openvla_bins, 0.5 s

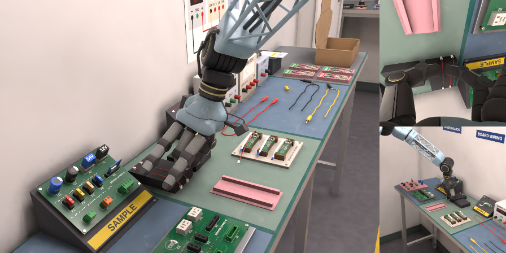R -2 91 848, -27 89 37, -55 18 -82, 6, tips 0 -16 158, 30 124 157, 0 13 161, -30 125 157. Camera 507, -5 -90 -44

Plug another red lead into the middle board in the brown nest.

128 138 129 128 128 128 10 128 128 128 128 128 128 128 128 128 128 128 128
